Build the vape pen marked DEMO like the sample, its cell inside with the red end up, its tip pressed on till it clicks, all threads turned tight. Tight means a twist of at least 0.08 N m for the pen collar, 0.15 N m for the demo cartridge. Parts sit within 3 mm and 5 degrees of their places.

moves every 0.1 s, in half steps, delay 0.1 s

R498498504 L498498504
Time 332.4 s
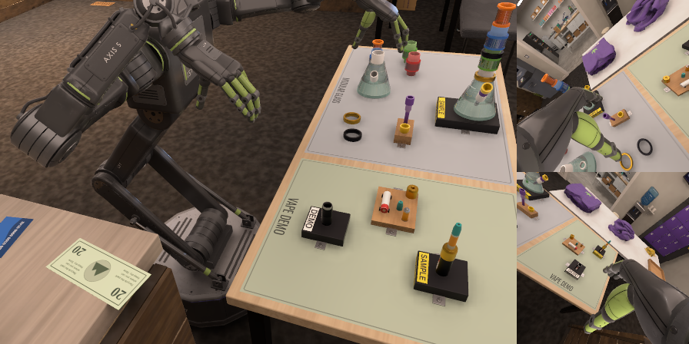C539 R479599424500600500595500468096t515488623i521606624m504606625r487607622l472604602e401593398 L572608509500600500405500532096t515512623i521394624m504394625r487393622l472396602e531595583

R498492504 L498492504
R498480504e500482500 L498480504e501482498
R499464502e498464499 L499464502e500466500
R499450502e500452500 L499450502e500452500
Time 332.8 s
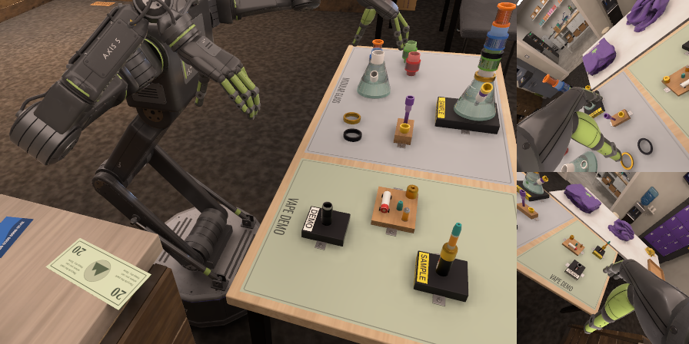C539 R479596424500600500595501468096t515488623i521606624m504606625r487607622l472604602e401591397 L572605509500600500405500532096t515512623i521394624m504394625r487393622l472396602e531593583

R498444504e504450500 L498446504e499450497
R498446504e504454500 L498448504e499454497
R498458504e503462499 L497458503e501462498
R498458504e503460499 L497456501e501460498
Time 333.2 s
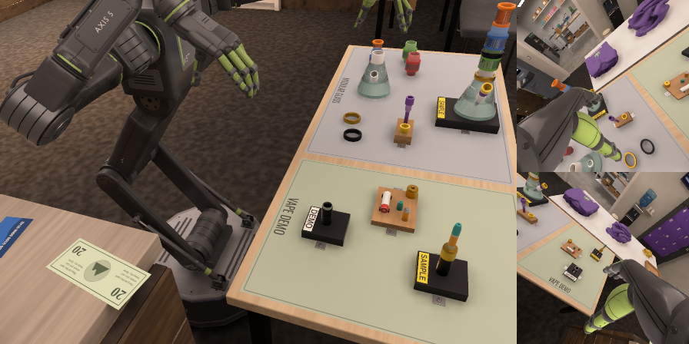C539 R479585424500600500595501468096t515488623i521606624m504606625r487607622l472604602e402581397 L572594509500600500405500532096t515512623i521394624m504394625r487393622l472396602e531583583

R498458504e497458501 L499458502e500458500
R498468504e493464501 L498470504e501466503
R497484503e493480501 L498484504e501482503
L498494504
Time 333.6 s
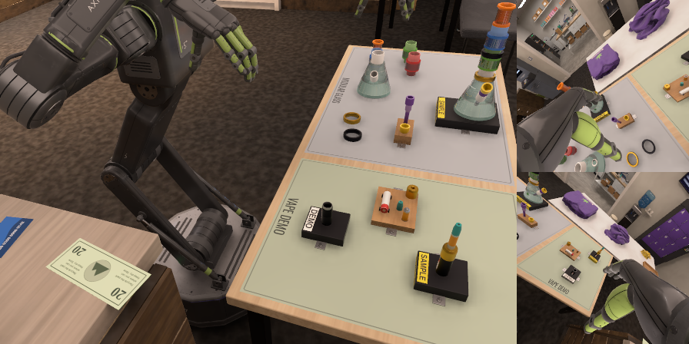C539 R479578424500600500595501468096t515488623i521606624m504606625r487607622l472604602e401572397 L572587509500600500405500532096t515512623i521394624m504394625r487393622l472396602e531574583

L498500504
hold
hold
hold
B504499493
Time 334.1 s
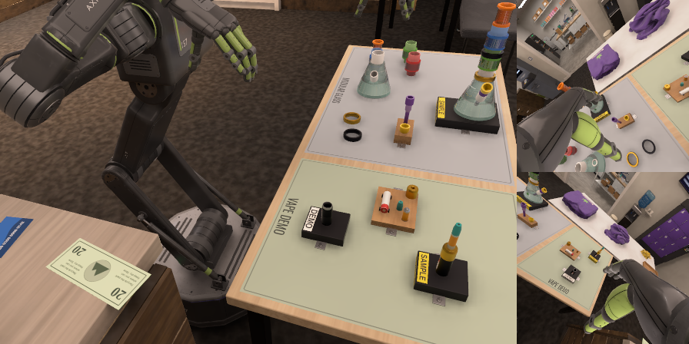C539 R478578424500600500595501468096t515488623i521606624m504606625r487607622l472604602e401572398 L572587509500600500405500532096t515512623i521394624m504394625r487393622l472396602e531573584

B513496479
B522493463
B530490450
B536488440
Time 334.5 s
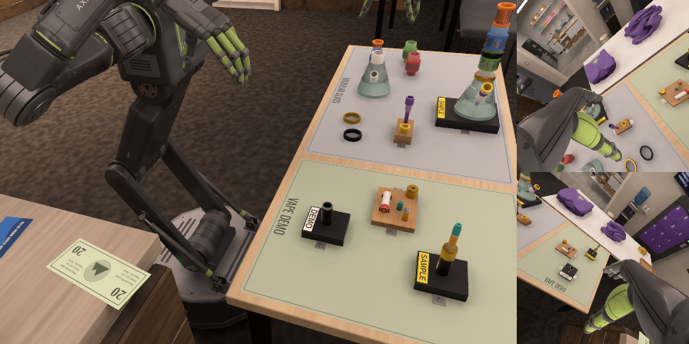C539 R475578419500600500593500463096t515488623i521606624m504606625r487607622l472604602e397572396 L574586498500600500407501538096t515512623i521394624m504394625r487393622l472396602e538573574

B541486433
B542486430
B541486432
B538487436
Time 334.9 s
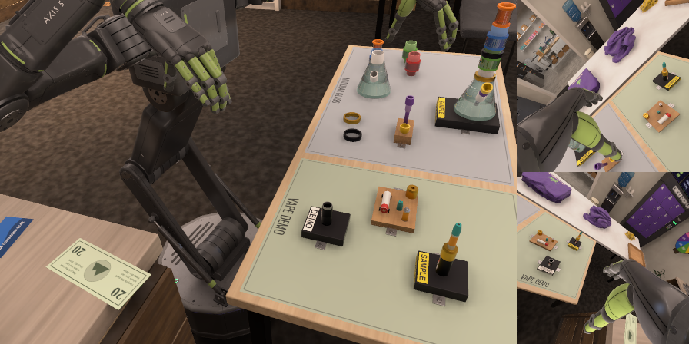C539 R468579398499600501584501446096t515488623i521606624m504606625r487607622l472604602e386572393 L580587457500600500416500555096t515512623i521394624m504394625r487393622l472396602e558573540

B532489445
B526491456
B517494471
B508498487
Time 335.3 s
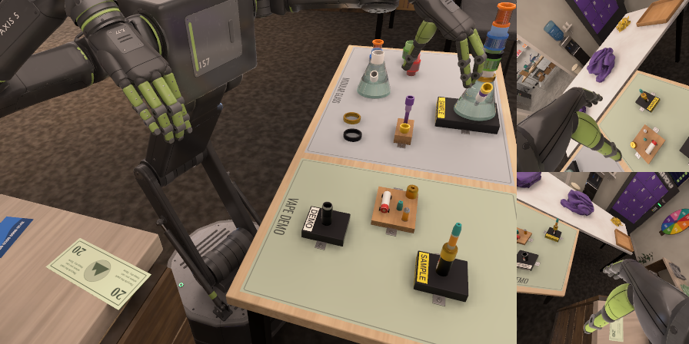C539 R456579383500600501573501432096t515488623i521606624m504606625r487607622l472604602e374572392 L577587422500600501427500568096t515512623i521394624m504394625r487393622l472396602e570573507

hold
hold
hold
hold
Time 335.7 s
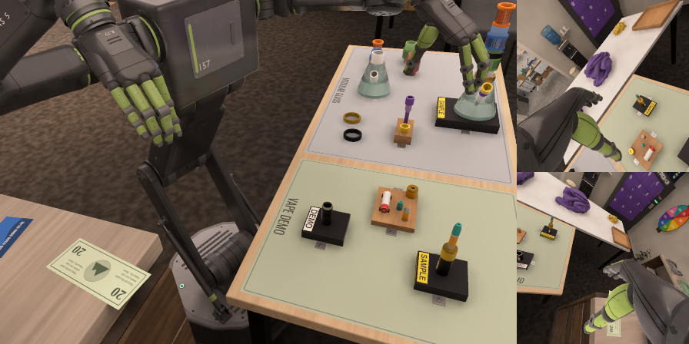C539 R454578382500600500572500430096t515488623i521606624m504606625r487607622l472604602e373572392 L576586419500600500428500570096t515512623i521394624m504394625r487393622l472396602e571573503

hold
hold
hold
hold
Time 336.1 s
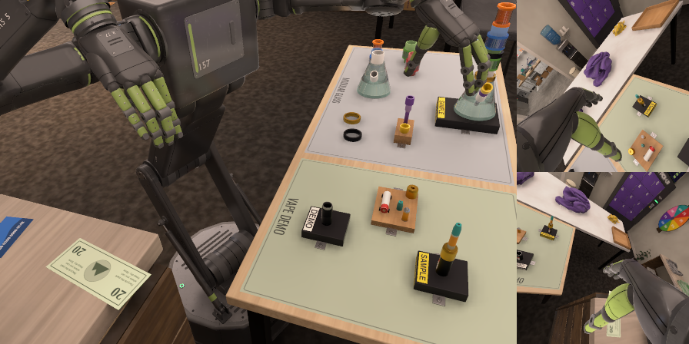C539 R455579381500600501572501430096t515488623i521606624m504606625r487607622l472604602e373572392 L576587417500600500429500570096t515512623i521394624m504394625r487393622l472396602e571573503

R499496506 L499498506
Li499500500m500504500
Li498500500m500524497r500516501l500505502
Li496500500m501550480r500543492l502529507
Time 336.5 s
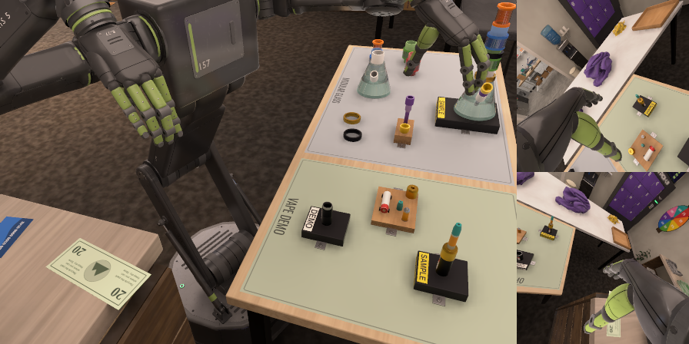C539 R454578382500600500572500430096t515488623i521606624m504606625r487607622l472604602e373572392 L576587418500600500429500570096t515512623i521394624m504395625r487393622l472396602e571574503

Li495500500m502554456r502562465l506558491
Lm502533457r503547448l507558463
L500496504m501512474l505532455
hold
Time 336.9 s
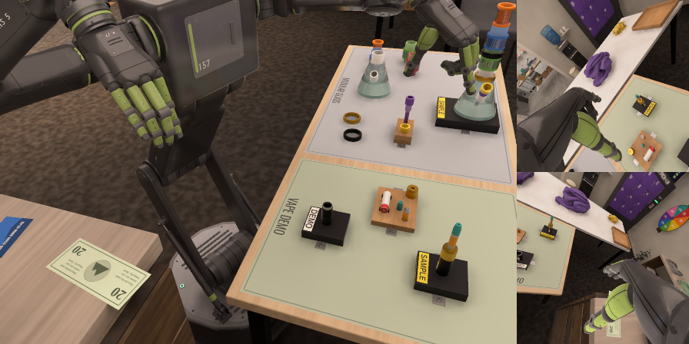C539 R454578381500600501572501430096t515488623i521606624m504606625r487607622l472604602e373572392 L576587418500600500429500570072t515512623i516395624m506454586r489457589l478455593e571574503

Lm500501495l500499487
L498500504t500497501i500503501r500499496l500499495
L495522511503498499500t500488501i500512501r500499496
L489550519505494498500t500489501i500512501l500500499
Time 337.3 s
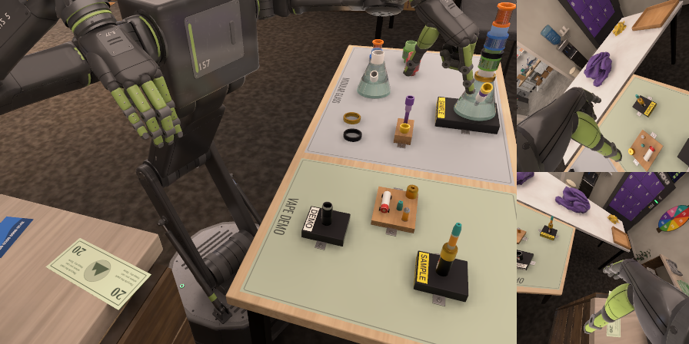C539 R454578381500600501572501430096t515488623i521606624m504606625r487607622l472604602e373572392 L576587418500600500429500570070t515512623i515397625m506456575r490460569l479461561e571574503

L485576524507490494500t500488500i500511499
L483592523510488493500t500489500i500510500
L484598521512484492500t500488500i500511500
L485602519515482491500t500487500i500512500e494540493
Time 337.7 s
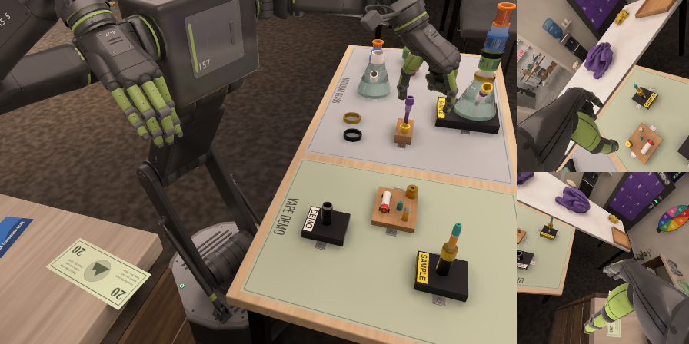C539 R454578381500600501572501430096t515488623i521606624m504606625r487607622l472604602e373572392 L573602422503600506424499565047t515496624i515413625m506456574r490460566l479461560e572581505

L486602518515482491500t500489500i500511500e491538490
L486606518516482489500t500490500i500512500e489540486
L487604518514482489500t500491500i500505500
L488602517513482490500t500495500i500503500
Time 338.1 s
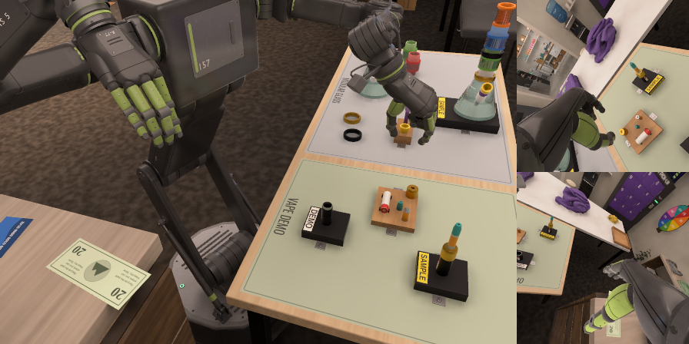C539 R454578381500600501572501430096t515488623i521606624m504606625r487607622l472604602e373572392 L570626425509598518416498554025t515482624i515428626m506456574r490460566l479461560e570590503

L489604515515482491500t500498499i500506499m500500499r500500499l500500499
L490604513513484490500t500499500i500503500m500501500r499500500l501500500
L492598512510486491500t500497499i500504499m500501500
L495588511509488495500t501490498i501508498m500500498r500500498l500500498e476536481
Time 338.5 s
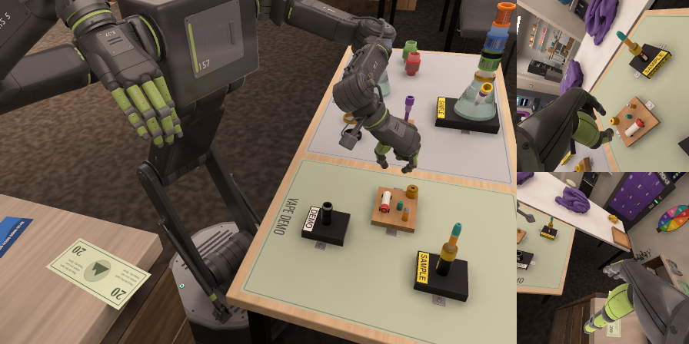C539 R454578381500600501572501430096t515488623i521606624m504606625r487607622l472604602e373572392 L568648428512595529409499542017t515477624i516433625m506457574r490460566l479461559e565601498

L496572509506492496500t499500500i500501500m500499500r501500500l500499500
L498556505t500496499i500504499m500499500r500500499l500500499
L498532504t499503501i499495501m500500502r500500501l500500501
L499510502t500501501
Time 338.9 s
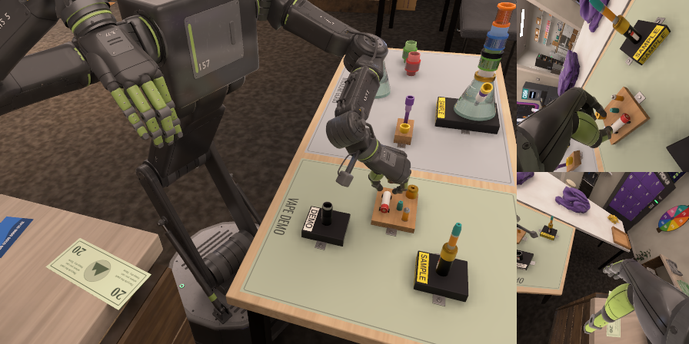C539 R454578381500600501572501430096t515488623i521606624m504606625r487607622l472604602e373572392 L567665430513593535407500536011t515473623i516437625m506456573r490460565l479461559e561609495

L498500504500500500500r500500501
hold
hold
L502510501
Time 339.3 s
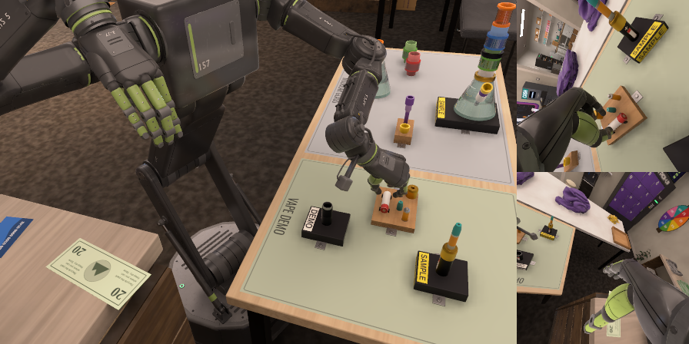C539 R454578381500600501572501430096t515488623i521606624m504606625r487607622l472604602e373572392 L567667430513593535407500536014t515474624i515433625m506457575r490460566l478461559e560609495

L502528501
L499536502
L499534502
L499528502
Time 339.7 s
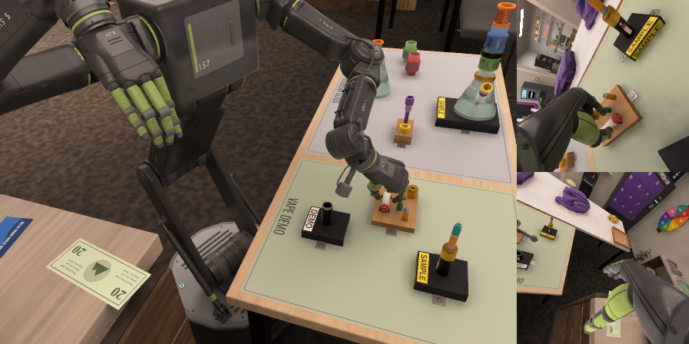C539 R454578381500600501572501430096t515488623i521606624m504606625r487607622l472604602e373572392 L567672430513593535407500536014t515474624i515433625m506457575r490460566l478461559e559612495

L499520502498500499500
L501510503
hold
L500502504
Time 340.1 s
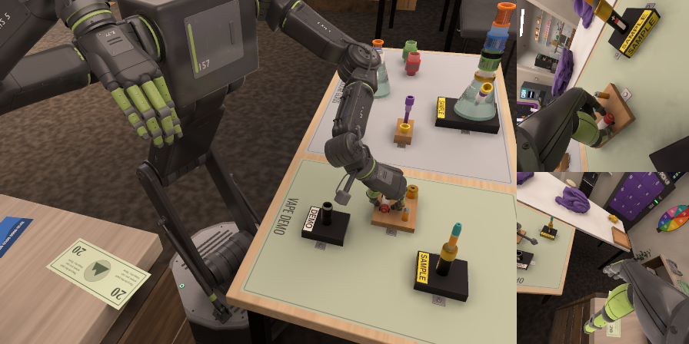C539 R454578381500600501572501430096t515488623i521606624m504606625r487607622l472604602e373572392 L567676429514593534407500536014t515474624i515433625m506457575r490460566l478461559e558614495

hold
Lt501496500i500502500
L500500504t501494500i500504500
L500498504
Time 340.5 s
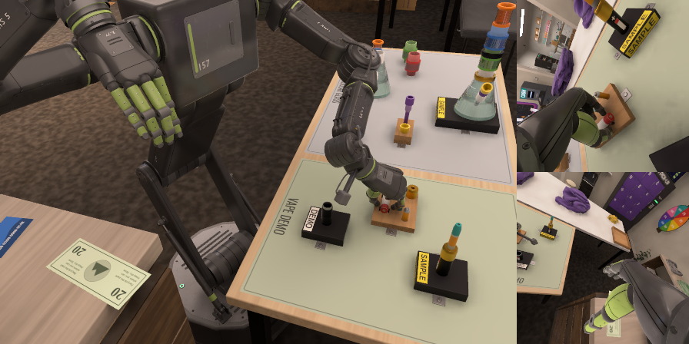C539 R454578381500600501572501430096t515488623i521606624m504606625r487607622l472604602e373572392 L567676429513593534407500536014t514474624i515434625m506457575r490460566l478461559e558614495

Lt500495500i500505500
L501498503t500495500i500504500
Lt500495500i500505500
Lt500498499i500502499
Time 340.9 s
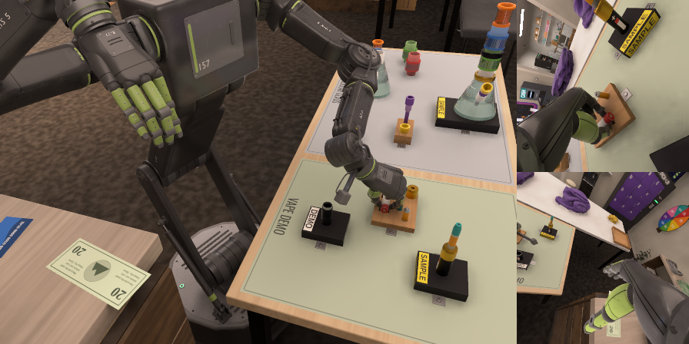C539 R454578381500600501572501430096t515488623i521606624m504606625r487607622l472604602e373572392 L567676430513593534407500536006t514469625i515438626m506457574r490460566l478461559e558614495

Lt501494498i501505498m500500499r500500499l501500499
L501498503t501490497i501508497m500500497r500500497l501500497
L501494503t501494498i501505499
L501488503t501495499i501503500m500500497r500500497l500500497
L499472502m500500497r500500497
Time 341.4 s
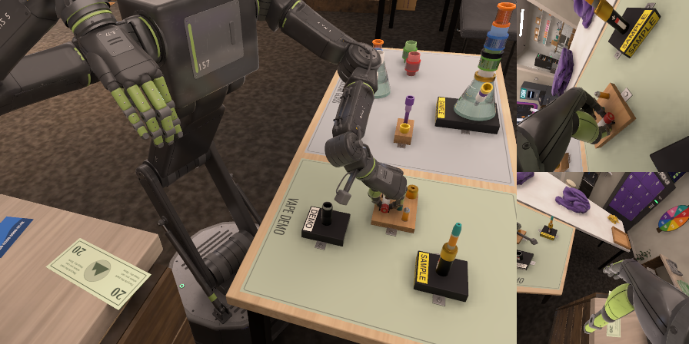C539 R454578381500600501572501430096t515488623i521606624m504606625r487607622l472604602e373572392 L567676430513593534407500536005t515468624i516439625m506456572r490460564l479461557e558614495

L497452501i500504499m500500497r500499498l500499498e512474499
L495436502485498504500t500496499m500500497e525472518
L491428505467496510500e535480544
L486430507458494512500i501505498r500499499e534490557
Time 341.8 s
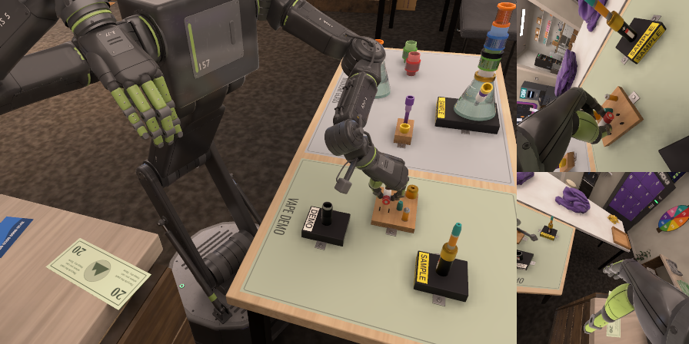C539 R454578381500600501572501430096t515488623i521606624m504606625r487607622l472604602e373571392 L566667429512595530406501535005t515467624i515438626m506456569r490459561l479460555e561610497

L482434507450494513500e530496561
L476444505450494515500t501494498i501506498
L472452503450494515500t501493498m500500499r500499499l500500499
L467458501450494513500t501492498i501507498m500499498r499499498l500499498
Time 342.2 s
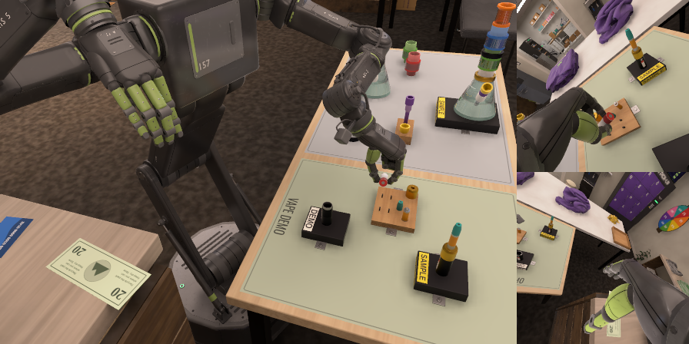C539 R455578382500600501572501430096t515488623i521606624m504606625r487607622l472604602e373572392 L562653429503600495405504530005t515468624i516439625m506456568r490459560l479460554e567609510

L463464499450494513500t501491498i501508498m500500497r499499497
L461470500450494515500t501490497i501509497m500500497l500499498
L458476501450494515500m500499497r500499498
L455484498450494513500e486534536
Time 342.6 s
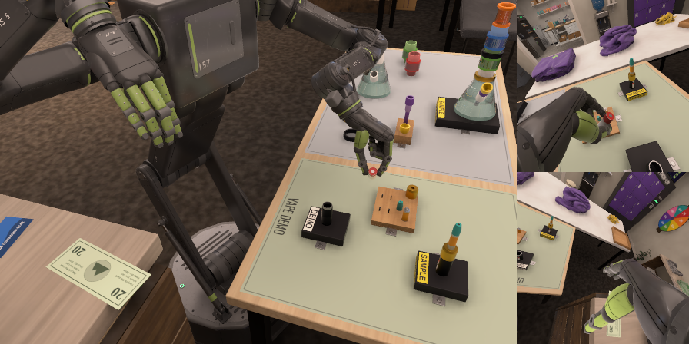C539 R454578381500600501572501430096t515488623i521606624m504606625r487607622l472604602e373572392 L554645427494591458403505524004t515467624i516439625m507456565r490458557l478459552e567614521

L450490495450494513500t501494498i501506498e480540530
L448498494450494513500t500496499i500504499m500500501e472550529
L444504493450494513500m500501503r500501502l501501501e464560528
L442512492450496513500l501501502e455562522
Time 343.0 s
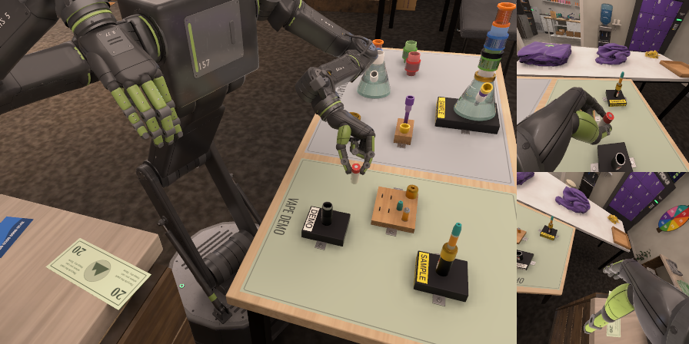C539 R454578381500600501572501430096t515488623i521606624m504606625r487607622l472604602e373572392 L543642424490568428402504518006t515468624i515439625m507455563r490457557l478458551e563623528

L444522493455496513500m500501503r500501503e448560518
L456532496467496510500t501496499l500500502e452550514
L469536497478498505500e464534508
L486524498
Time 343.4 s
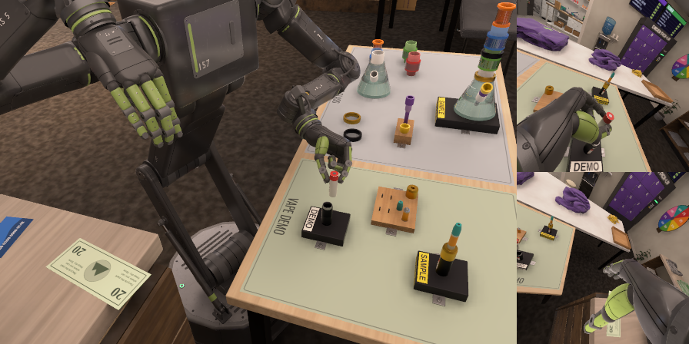C539 R454578381500600501572501430096t515488623i521606624m504606625r487607622l472604602e373572392 L532646421488541410401500514005t514468624i515439625m507456567r490458559l479459554e553636532

hold
hold
hold
hold
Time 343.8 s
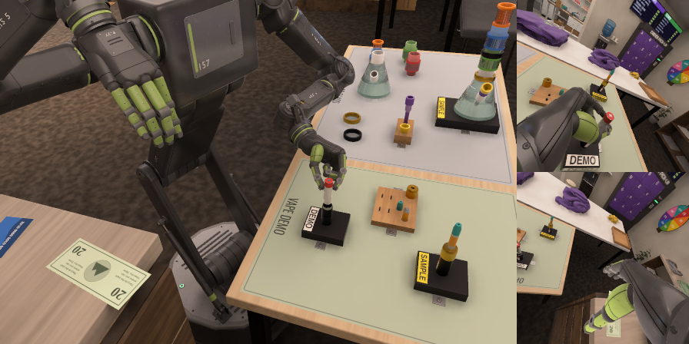C539 R455578381500600501572501430096t515488623i521606624m504606625r487607622l472604602e373572392 L530649420488537408401500513005t515468624i515439625m507456567r490458560l478459554e550638532

hold
L500496504
hold
L500496504
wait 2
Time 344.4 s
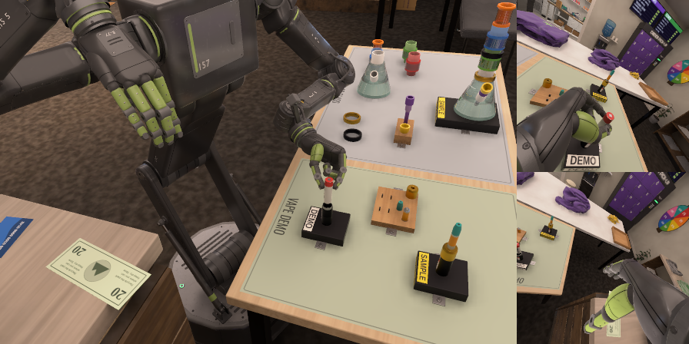C539 R454578381500600501572501430096t515488623i521606624m504606625r487607622l472604602e373572392 L530649421488537408401500513005t515468624i515439625m507456567r490458560l478459554e550638532

L499502502502500496500
L500504500505500494500
L500508500
L499510502
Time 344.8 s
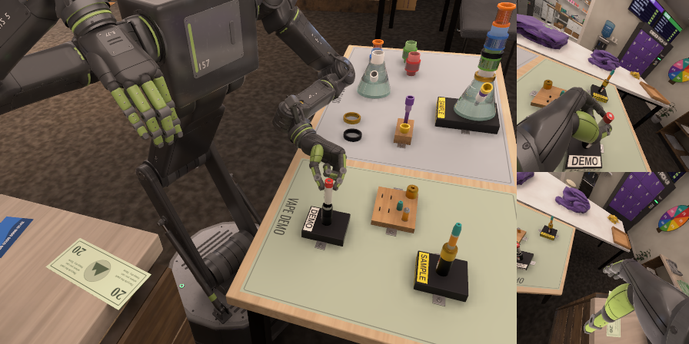C539 R454578381500600501572501430096t515488623i521606624m504606625r487607622l472604602e373572392 L530650421489539409401503513005t515468624i515439625m507456567r490458560l478459554e550638532

L498512504
L501510503
L501506503
hold
